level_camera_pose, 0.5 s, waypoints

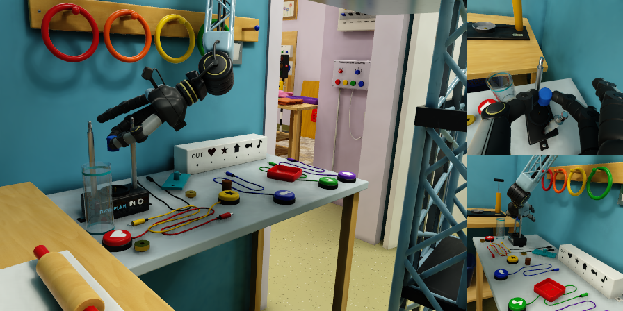R -261 190 867, -80 53 -28, -40 -11 91, 20, tips 0 -22 176, 30 95 177, 0 20 177, -30 95 176. Camera 370, 1 25 97, 100 -3 0
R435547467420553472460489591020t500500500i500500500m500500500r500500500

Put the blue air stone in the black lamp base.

R435568467420553472461489591004t500514495m500479492r500499500
